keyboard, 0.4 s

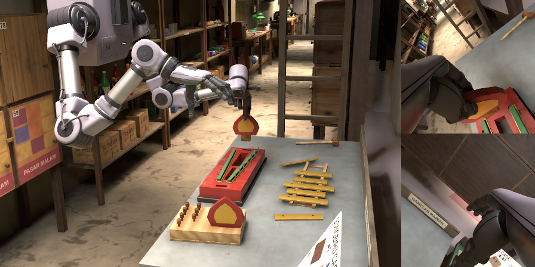R 20 289 1217, 34 93 -10, 92 -36 -14, 96, tips 15 -12 123, 26 105 124, 5 106 125, -16 106 122, -40 102 103. L 181 503 1929, -1 100 0, -25 0 -97, 11, tips 15 -32 124, 21 -58 125, 5 -57 125, -12 -43 56, -28 -41 51. Base. Camera 728, -1 29 96, 100 3 0

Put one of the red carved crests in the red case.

L> x11 B -2 18 0.0
